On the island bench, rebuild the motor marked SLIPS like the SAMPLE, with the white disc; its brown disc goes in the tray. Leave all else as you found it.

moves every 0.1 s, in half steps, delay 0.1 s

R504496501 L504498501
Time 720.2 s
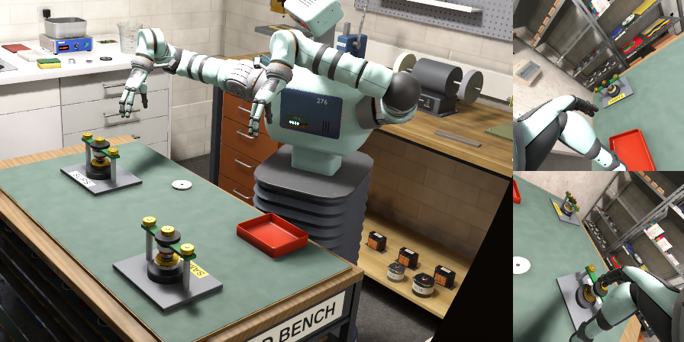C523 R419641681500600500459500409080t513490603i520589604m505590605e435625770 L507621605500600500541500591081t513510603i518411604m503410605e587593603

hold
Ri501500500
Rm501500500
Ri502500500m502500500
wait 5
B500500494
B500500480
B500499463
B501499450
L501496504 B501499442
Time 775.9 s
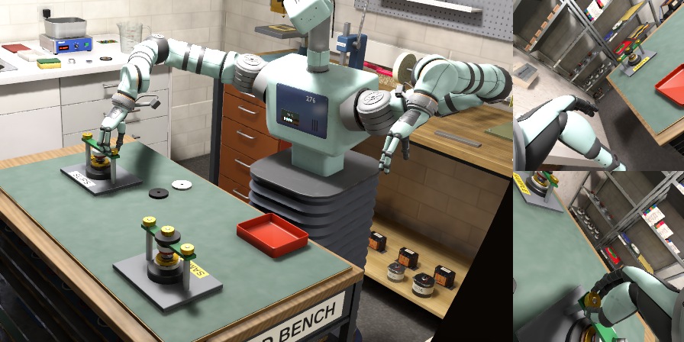C523 R410660647500600501453501412020t513524604i520557605m505556605e424610740 L579620562500600500564500577081t513510603i518411604m503410605e648591627

R499498504499394498500t502512497i499492498
R499498502499394498500
R499498502499396498500
R499498502499402498500
R499496502498410499500t501509498i499493499
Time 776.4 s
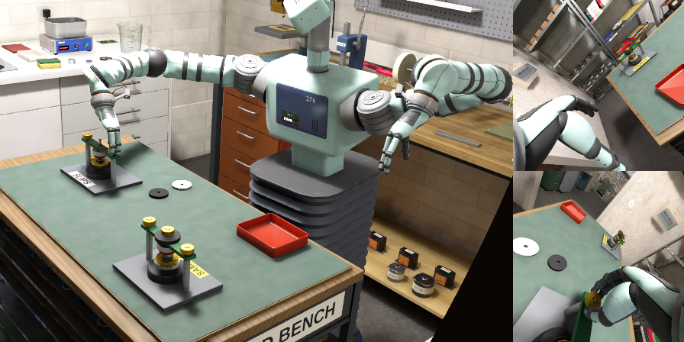C523 R409659647500600501548501412020t514525604i520558605m505557605e423619735 L579621562500600500564500577081t513510603i518411604m503410605e648591627

R501496502500428500500t500503499i500498499m500498499
R501498502500450500500t500499500i500501500m500501500e510516438
R501498502500474500500t500499500
Rt500498500i500502500m500502500
Rt500498500i500502500m500503500
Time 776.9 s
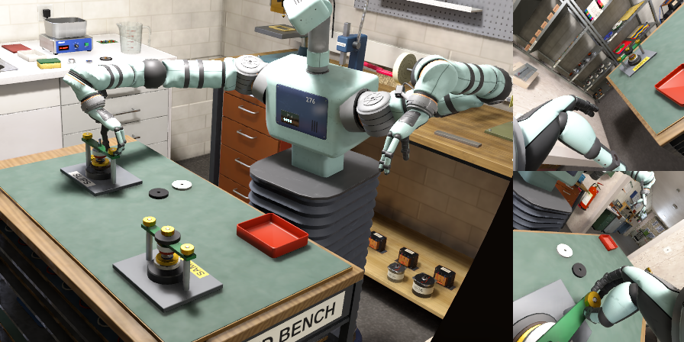C523 R409659647501600500584499446023t514523604i520559605m505558605e425624719 L579621562500600500564500577081t513510603i518411604m503410605e648591627

Rt500494500i500505500m500505500
Ri500503500m500505500
Rt499495500m500502500
R501496502499510502500
R501496502499528502500
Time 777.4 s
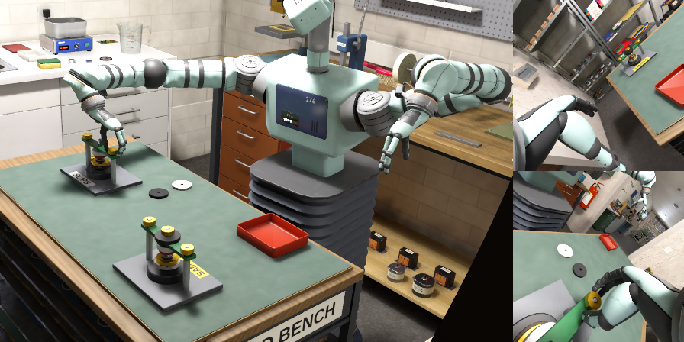C523 R409659647500600500583500444034t513517604i521563605m505563605e425624719 L579621562500600500564500577081t513510603i518411604m503410605e648591627

R501498504500552500500
R501498504500574500500
R503496505500592500500
R503496503498602499500
R503498503498606499500
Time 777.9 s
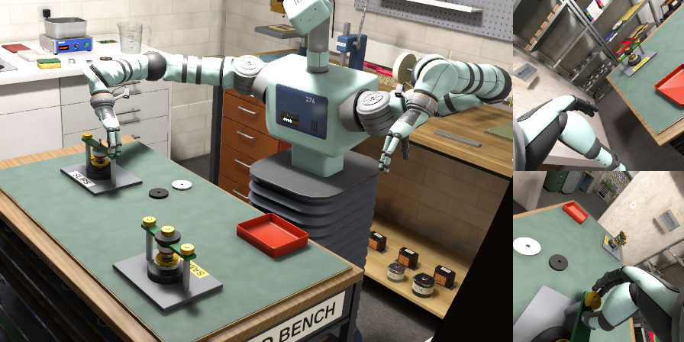C523 R409659647499600502532502405034t513516604i521563605m505563605e423622734 L579620562500600500564500577081t513510603i518411604m503410605e648591627

R504498501498608499500
R502496499498608501500
R502496501499610502500
R502496501500610500500
R500494500498610501500
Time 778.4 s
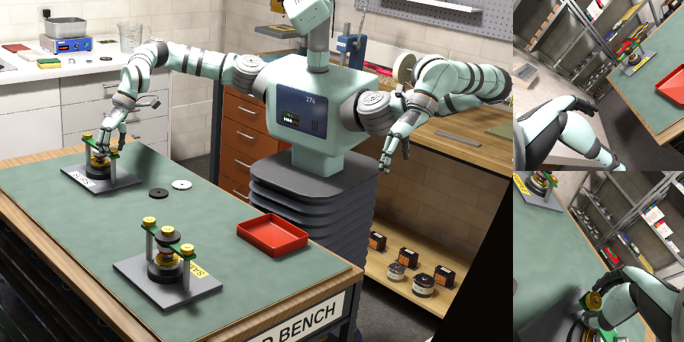C523 R410660647501600501435501424034t513516604i521563605m505563605e424613741 L579620562500600500564500577081t513510603i518411604m503410605e648591627

R500496500499610502500
R500496500501610502500
R500496500502606501500t500501500i499499500
R502496501502598501500t500506500i499497500m500497500
R501496502502584501500t500504500i500495500m500495500
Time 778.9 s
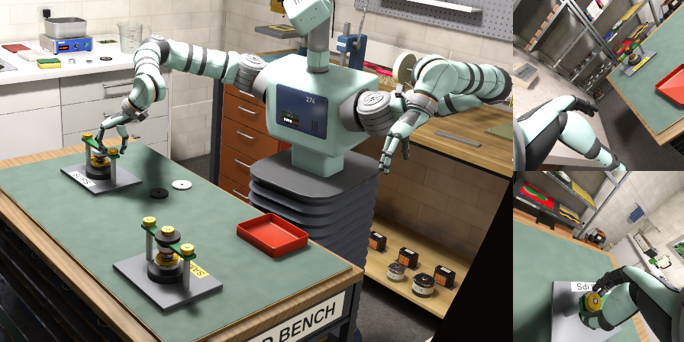C523 R410660647501600499403501524032t513517604i520562605m505562605e428605716 L579621562500600500564500577081t513510603i518411604m503410605e648591627

R501494502502564501500t500504500i500495500
Rt500503500i500495500m500495500
R499496504502488501500t500503500i500496500m500498500
R501498504500450500500t500501500i500499500m500499500
R501498504500426500500t500503499i500498499m500498499
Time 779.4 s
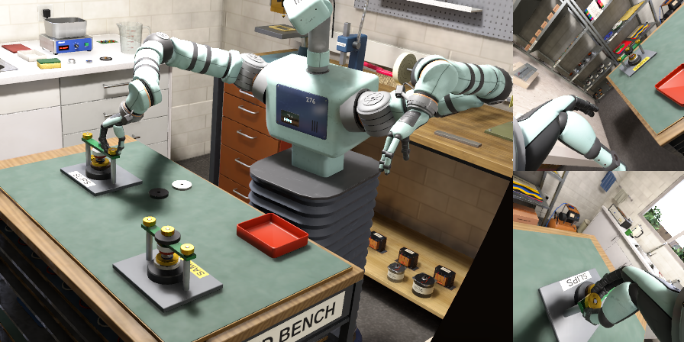C523 R410659646500600501408500540023t513522604i520557606m505558605e431602710 L579621562500600500564500577081t513510603i518411604m503410605e648591627

R501498504500410500500t501509498i499495498m500495498
R501498504498398499500t501513497i499493498m500493498e476534585
R499496504498392499500
R499496504500390500500t500512497i499492499m500493498
R498496506500390500500t500513497
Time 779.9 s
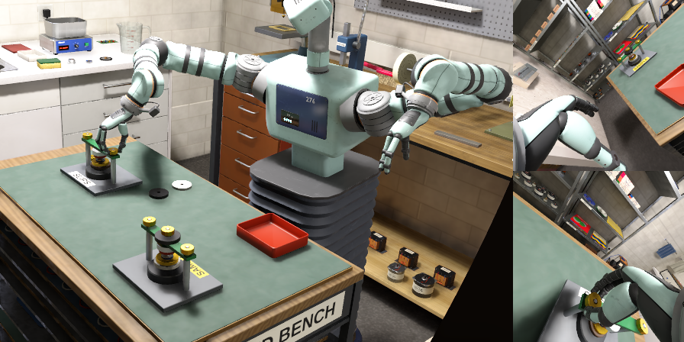C523 R410659647500600501413500452020t514523604i520556605m506556605e424610731 L579620562500600500564500577081t513510603i518411604m503410605e648591627

R499498504499390498500
R499498504499390498500i499492498
R499498504498392499500t500511497i499493498
R497496503498392499500t500510497i499494498
R497498503501390498500t499509497m499494498
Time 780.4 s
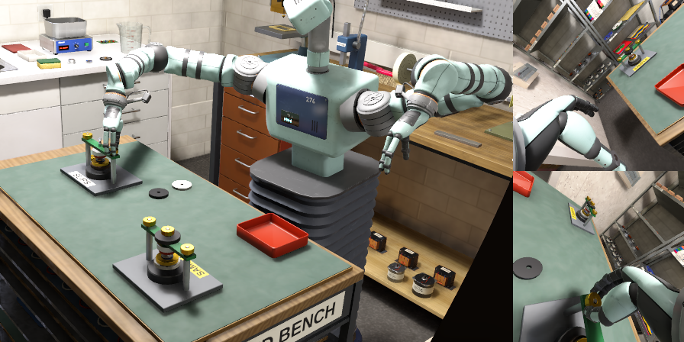C523 R410659647499600501497501400020t514524604i520556606m506557605e424617742 L579621562500600500564500577081t513510603i518411604m503410605e648591627

R498498501501394498500t499508497i499494498m499495498
R498498501499402498500
R499496502499416498500t499504499i500497499m500497499
R499496502500436500500t500500501i500500501m501500500
R499496502500460500500t500499500i500501500m501501500
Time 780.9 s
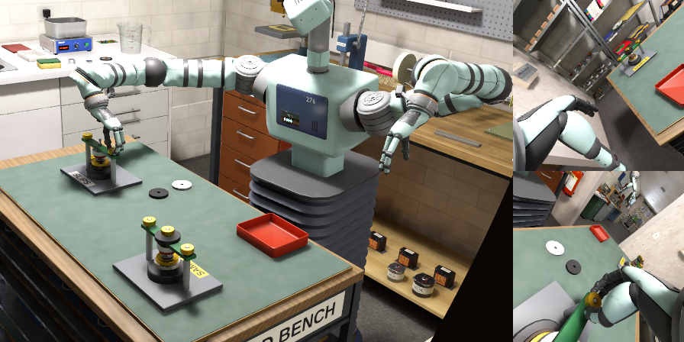C523 R410659647500600500577500436021t514523604i521556605m505557605e424625725 L579621562500600500564500577081t513510603i518411604m503410605e648591627

Rt500499500i500501500m500502500
Rt499498500i500502500m500502500
Rt499497500i500503500m500503500
Rt499494500i499505500m500505500
Rm500503500
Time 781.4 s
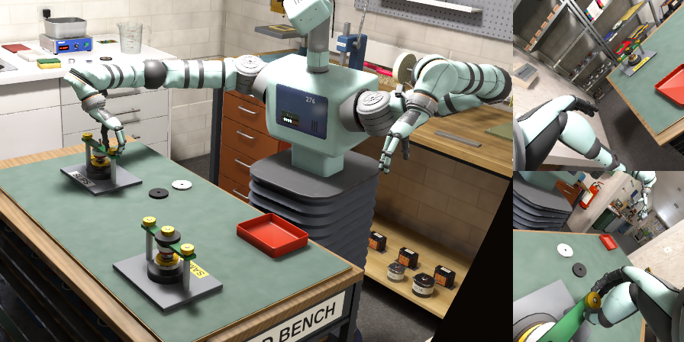C523 R409659647500600500584500445027t514520604i521560606m506560605e425624719 L579620562500600500564500577081t513510603i518411604m503410605e648591627

hold
R504498501
hold
hold
hold
R501496504500518500500
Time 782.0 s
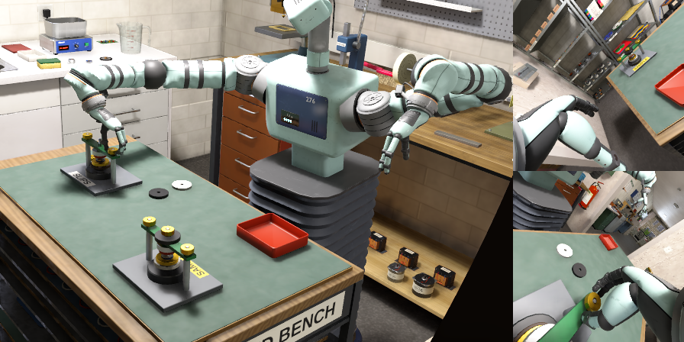C523 R410659647500600500584500445034t513516604i520563606m506563605e425624719 L579621562500600500564500577081t513510603i518411604m503410605e648591627

R501496502500540500500
R501498504500564500500
R501496504500584500500t499500500
R503496505500598500500
R503498503500606500500
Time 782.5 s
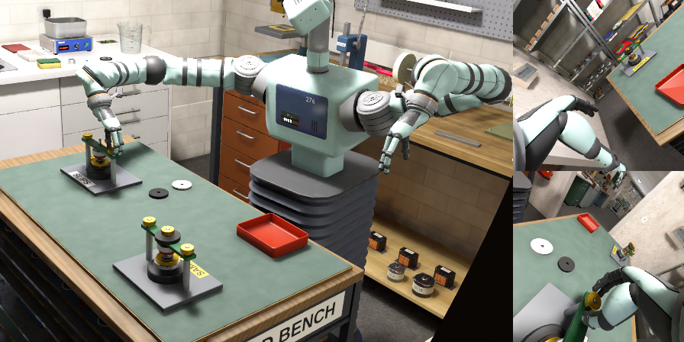C523 R410659647499600501550501413035t513516604i520563606m506563605e423624732 L579620562500600500564500577081t513510603i518411604m503410605e648591627

R504498501498608501500
R504496501498608501500
R502496501498608499500
R500496500498608499500
R500496500499610502500
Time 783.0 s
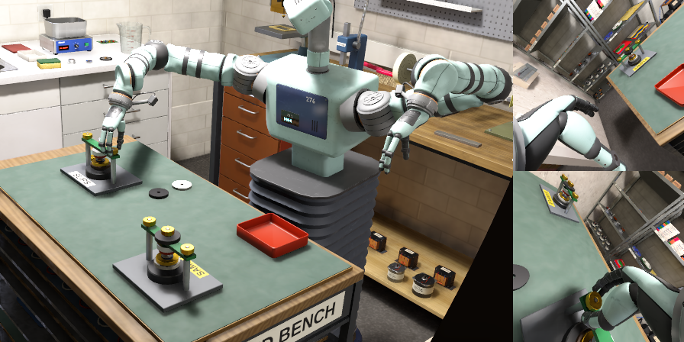C523 R410659647500600501453501412035t512516604i520563606m506563605e424615742 L579620562500600500564500577081t513510603i518411604m503410605e648591627

R500496500499610502500
R500496500499610502500
R502496501502610501500t500502500i500497500m500498500e519464401
R502496501502602501500t501504500
R500494500501592502500t500502500i500497500m500498500
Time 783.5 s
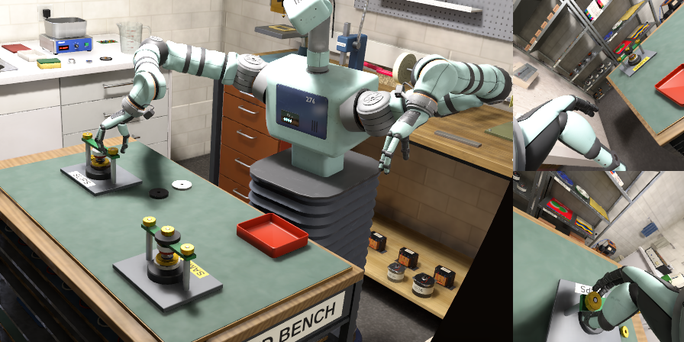C523 R410659647501600500400501496034t512516604i520563606m506563605e426608723 L579621562500600500564500577081t513510603i518411604m503410605e648591627

R499496502501574502500t500504500i500494500m500495500
R501496502502550501500t500504500i500494500m500495500
R501496504502508501500m500495500
R501496504500468500500t500504500i500498499m500499500
R501498504501438498500t500503499i500496499m500498499
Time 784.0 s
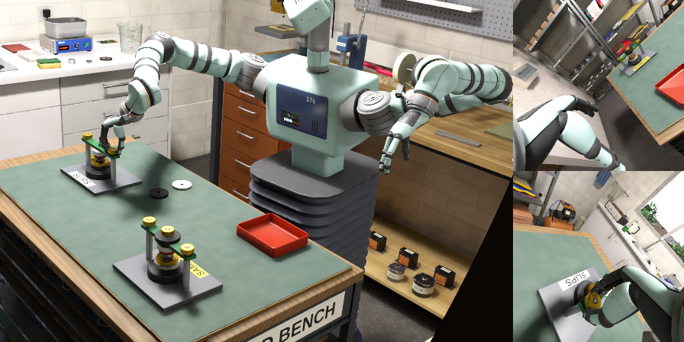C523 R410659646499600500412499548023t513521604i520557606m506558606e431602709 L579621561500600500564500577081t513510603i518411604m503410605e648591627

R501498504501416498500t501509498i499493498m500495498
R501498504500402500500t501513496i499490497m499493497
R501496504498396499500e480530586
R501496504499392498500t501513497i499490498m500493498
R501496504500390500500
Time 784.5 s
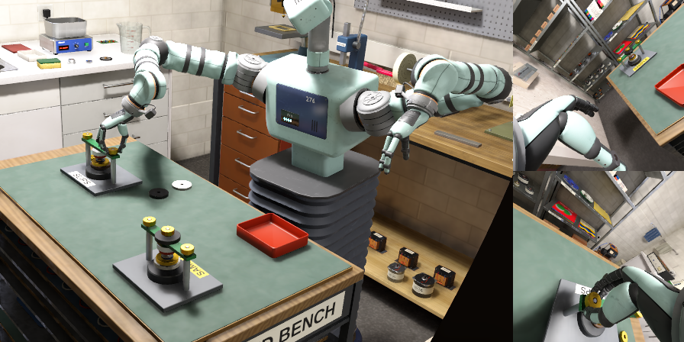C523 R410659647500600501404500471020t513523604i520556605m505556605e425609728 L579620562500600500564500577081t513510603i518411604m503410605e648591627

R501496504498390499500
R501496502499390498500
R501498502499390498500t500510497i498491497
R499498502498392499500t500508498i499492498m500495498
R499496502499392498500t501506498i499493498m500496498
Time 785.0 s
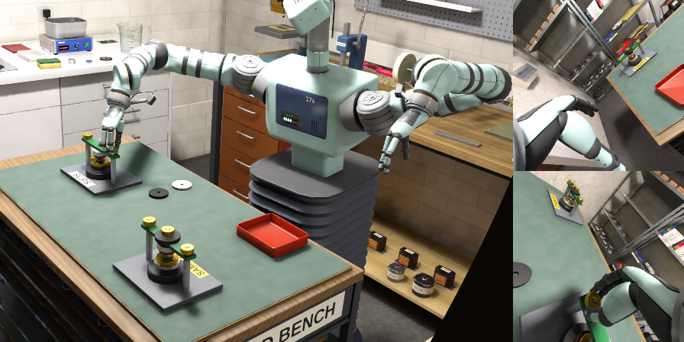C523 R410659647500600501478501402020t513523604i520556606m506556605e424616742 L579620562500600500564500577081t513510603i518411604m503410605e648591627

R501496502501392498500
R501498502499398498500
R501496502499408498500t501506499i499495499m500497499
R501496502500428500500t500502500i500498500m500499500
R501496502499448502500t500499500i500501500m500501500
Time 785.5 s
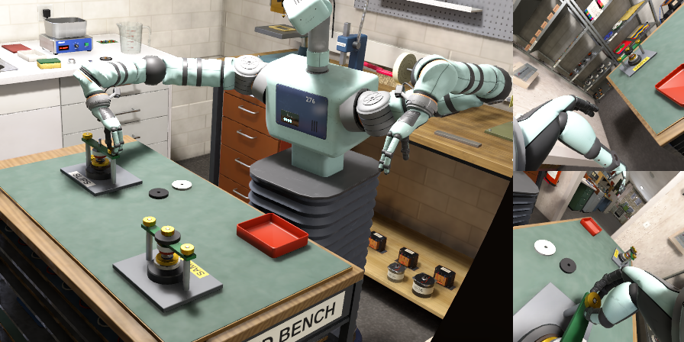C523 R410659647501600500568500427021t513522604i520556606m506556605e424624726 L579621562500600500564500577081t513510603i518411604m503410605e648591627

R501496504499472502500t500499500i500502500m500502500
Rt500498500i500502500m500502500
R501498504502500501500t500498500i500503500m500503500
Rt500495500i500507500m500505500
Ri500505499
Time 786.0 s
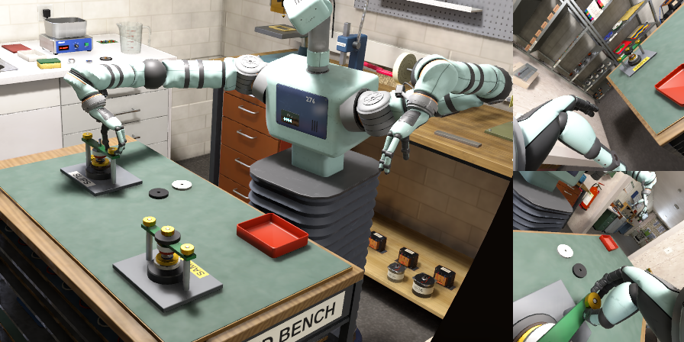C523 R410659647500600500584500446026t513520604i521559606m506559605e425624719 L579620562500600500564500577081t513510603i518411604m503410605e648591628

hold
R501496502500504500500
R501496502500522500500
R501496502500542500500i499500500
R501498504500566500500
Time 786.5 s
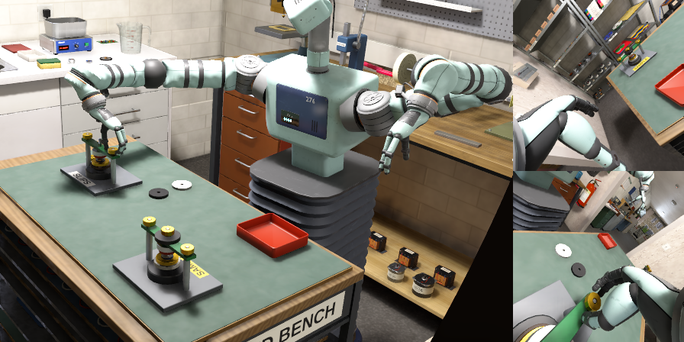C523 R410659647500600501580500440035t512516604i521563605m506563605e425624721 L579621562500600500564500577081t513510603i518411604m503410605e648591627

R501498504499586502500
R501498504499598502500
R503498503498606499500
R504496501498608501500
R504496501498608501500
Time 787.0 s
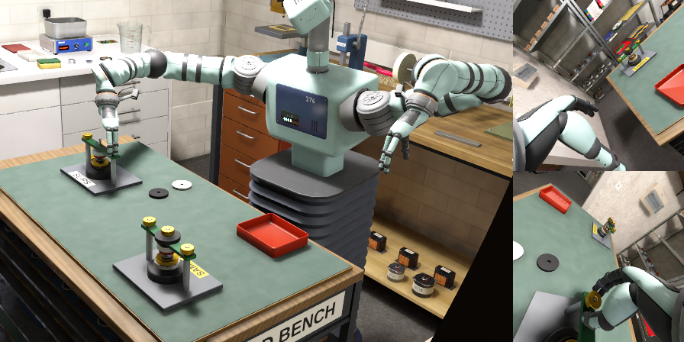C523 R410659647500600502510502401035t512516604i520563605m506563605e423620740 L579620562500600500564500577081t513510603i518411604m503410605e648591627

R502496501498608499500
R502496499498608499500
R501496498499610502500
R500496500499612502500
R500496500499610502500
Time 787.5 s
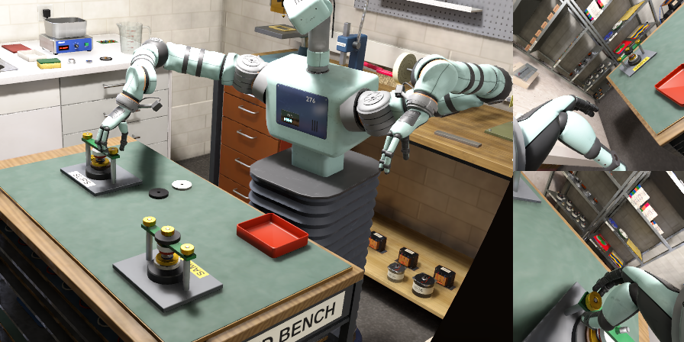C523 R410659647501600501420501440035t512516604i520563605m506563605e424612736 L579620562500600500564500577081t513510603i518411604m503410605e648591627

R500496500501608502500t500503500i500497500m500497500e519468403
R502496501502602501500i500499500m500499500
R501494502502592501500t501508499i500497500m500497499
R499494502502572501500t500504500i500496500m500496500
R501496502502544501500t500503500m500495500
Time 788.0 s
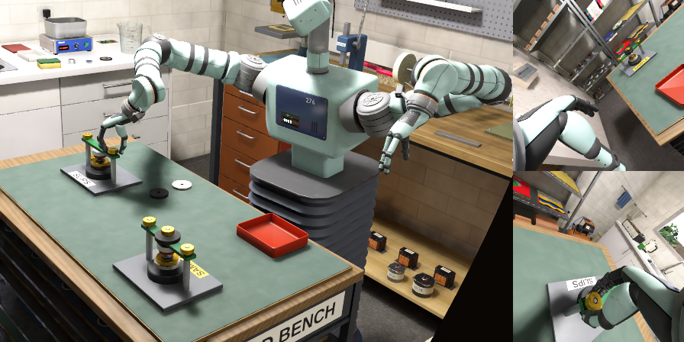C523 R410659647500600500406500533030t513519604i520562605m506561605e429604713 L579621561500600500564500577081t513510603i518411604m503410605e648592627

R501496504502504501500t500502500i500496500e508492488
R501498504500466500500t500498500m499500500
R501498504500434500500t500503500i500499500m500499500
R501498504500414500500t500507498i500497499m500497498
R499498502501402498500m500496499
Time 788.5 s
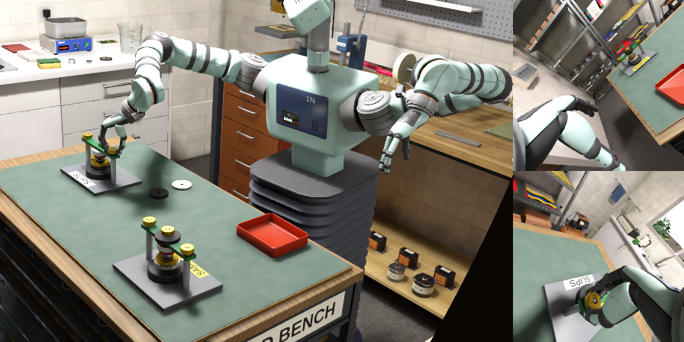C523 R410659647500600501403500525024t513521604i520558605m505558605e429603715 L579621562500600500564500577081t513510603i518411604m503410605e648591628

R499498502501394498500t501507498i500496499
R501496504498392499500t501508498i499496499m500496499
R501496504498392499500t502510498i499495499m500495499
R501498502501390498500t502511497i499494499m500495498
R501498502501390498500
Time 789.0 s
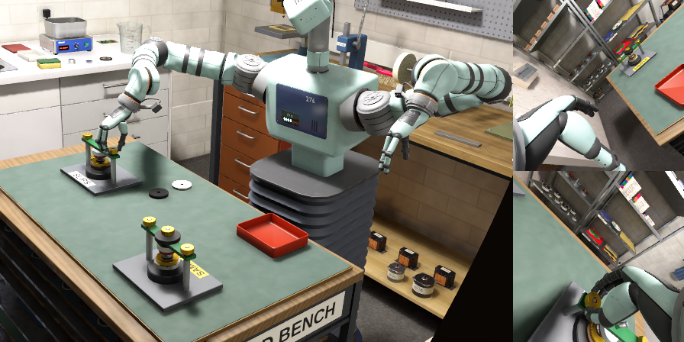C523 R410659647500600501426500433021t513524604i520558605m505557605e424612738 L579620562500600500564500577081t513510603i518411604m503410605e648591627

R499496502499390498500t501512497i500492498m500493498
R499496502498392499500
R499496502500392500500i499492498
R501498502500392500500
R502498501498396499500
